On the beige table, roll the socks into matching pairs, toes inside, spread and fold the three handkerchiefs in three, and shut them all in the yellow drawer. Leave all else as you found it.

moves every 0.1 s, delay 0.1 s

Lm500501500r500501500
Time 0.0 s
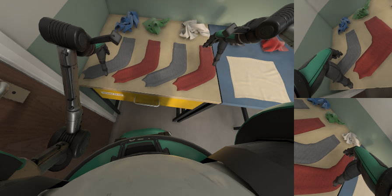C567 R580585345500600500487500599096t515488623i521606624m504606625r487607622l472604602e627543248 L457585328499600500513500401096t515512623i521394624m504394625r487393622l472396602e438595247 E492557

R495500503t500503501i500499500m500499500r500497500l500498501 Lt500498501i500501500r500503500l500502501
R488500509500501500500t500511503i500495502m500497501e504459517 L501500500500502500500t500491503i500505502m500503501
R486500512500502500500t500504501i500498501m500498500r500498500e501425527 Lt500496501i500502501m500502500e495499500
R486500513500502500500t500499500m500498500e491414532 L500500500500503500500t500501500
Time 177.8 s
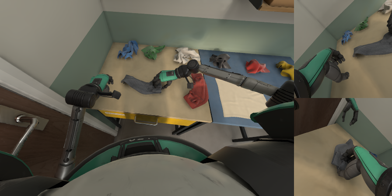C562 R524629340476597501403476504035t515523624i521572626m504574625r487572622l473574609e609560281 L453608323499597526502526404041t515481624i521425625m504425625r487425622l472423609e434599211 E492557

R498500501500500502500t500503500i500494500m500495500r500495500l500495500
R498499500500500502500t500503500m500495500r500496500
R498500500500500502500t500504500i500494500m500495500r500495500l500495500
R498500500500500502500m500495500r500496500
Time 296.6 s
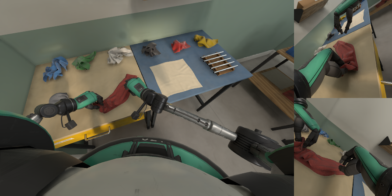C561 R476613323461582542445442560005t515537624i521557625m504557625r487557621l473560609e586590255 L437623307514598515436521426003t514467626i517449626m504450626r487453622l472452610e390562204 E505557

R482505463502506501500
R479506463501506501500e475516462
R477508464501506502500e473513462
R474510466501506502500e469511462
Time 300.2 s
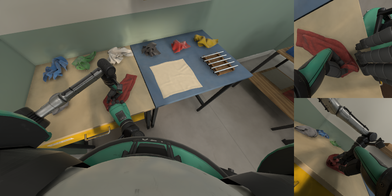C561 R460619298466579551456439565005t515537624i521557625m504557625r487557621l473560609e566601224 L446627314444569455446428456003t515468626i517450625m504451626r487453621l472452610e402579267 E505557

hold
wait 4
L500500500499500500500
hold
hold
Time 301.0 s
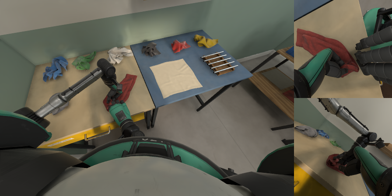C561 R460619298466579551456439565005t515537624i521557625m504557625r487557621l473560609e566601224 L446627314444569454446428456003t515468626i517450625m504451626r487453621l472452610e402578267 E505557

hold
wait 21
R488501507499502500500
R476502515499503499500
R473503517498504499500
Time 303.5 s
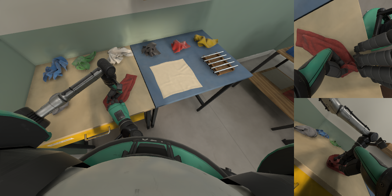C561 R457620299466579551457439567005t515537624i521557625m504557625r487557621l473560609e564601224 L446627314444569454446428456003t515468626i517450625m504451626r487453621l472452610e402579267 E505557

R479505513498503499500
R488507508498502499500
R494507505
R497509503
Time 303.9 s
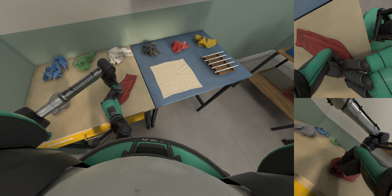C561 R450622304470581550458442570005t515537624i521557625m504557625r487557621l473560609e553602227 L446627314444569454446428456003t515468626i517450625m504451626r487453621l472452610e402579267 E505557

R497511503
R498513502e501500506
R499513501e503500509
R500509501e503500507
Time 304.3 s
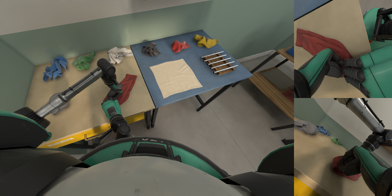C561 R448627305469581550458441569005t515537624i521557625m504556625r487557621l473560609e552602229 L446627314444569454446428456002t515468626i517449625m504451626r487453621l472452610e402579267 E505557

hold
Rm500502501
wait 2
Rm500503501
Rm500503502
L501499499501500499500t502474491i503514495m501506497r500499500l500499500
Rm500503502 L501498499502500498500t501482494i503508497m500501498r500496500l499495500
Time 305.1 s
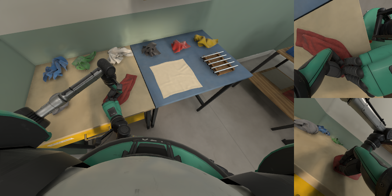C561 R448628305470581550458441569005t515537624i521557625m504556624r487557621l473560609e552602230 L446627314444569454446428456002t515467626i517449626m504451626r487453621l472452610e402579267 E505557

Rt500499501 L500498499503500496500t500491497i503500499m500495499r500492500l501494500
R500502501m500504502 L500498499503500495500t499499499i501491501m500489500r500488501l500489500
Rm500505502 L500499499504500495500t499495499i501495499m500494500r500494500l500495500
L501499500504500496500t500500499i501489498m500491500r500492500l499491500
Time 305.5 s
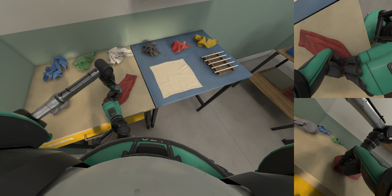C561 R448628305470581550458441569005t515536625i521557625m504556625r487557621l473560609e552602230 L446627315448574457443432454006t515467625i520446626m504445625r487445622l473445610e400578265 E505557

Rm499504502 L500499500504500496500t501498499m500499500r500498500l500497500
Rt500499500 L501499500504500495500t501505499i501488497m500494500r500493500l500493500
L501499500503500495500t502503499i500497500m500498500r500497500l501497500
L501499500503500495500t502511499i500496501m500492500r500492500l501492500
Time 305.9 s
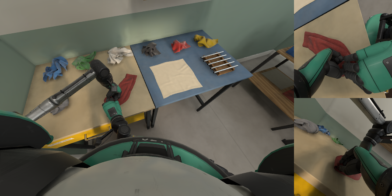C561 R448628305470581550458441569006t515537625i521557625m504558626r487557621l473560609e552602230 L447627315452579462439439450012t514465624i522435624m504439625r487439622l472437610e397577262 E505557

L501499501504500494500t503510500i499499502r500495500l500494500
Rm500502500 L502498501507499492500t503513500i500497501m500493500r500494500l500494500
Rt500500499m500501500 L503497502508499491500t503511500i500497500m500494500r500496500l500496500
L504496503508500490500t503508501i500497500m500495500
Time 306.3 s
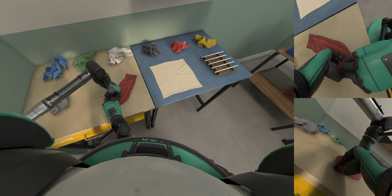C561 R448628305470581550458441569006t515536625i521557625m504558626r487557621l473560609e552602230 L448626316459585467434447447028t514475623i521432625m504432625r487431622l473429610e395575258 E505557

L504495503508500490500t503506501i500497500r500498500l500497500
L503494502509500490500m500499500
Rt500499500m500499499r500499500l500499500 L501492500509499490500t502503500i500497500m500498500r500497500l500497500
Rt500503499i500498499m500497498r500495500l500494500 L498490499508499490500t502501500m500499500
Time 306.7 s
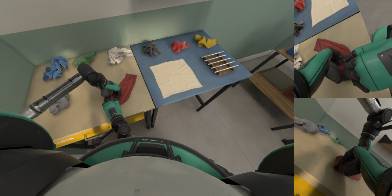C561 R448628305470581550459441569006t515537624i521557625m504558626r487557621l473560609e552602230 L450625317472593477427464442041t515484624i521428625m504427625r487428622l473426610e390572252 E505557

Rt501508498i500496499m500496499 L496487498507499491500t502502500i500497500m500497500r500496500l500497500
Rt501511497i500495498m501496499 L494485497507500491500t502501501
Rt501510497i500495499 L493485496507500491500t499500501i500496500m500496500r500497500l500496500
Rt500505498i500497499r500499500 L492488495507500491500t498499500i500497500r500498500
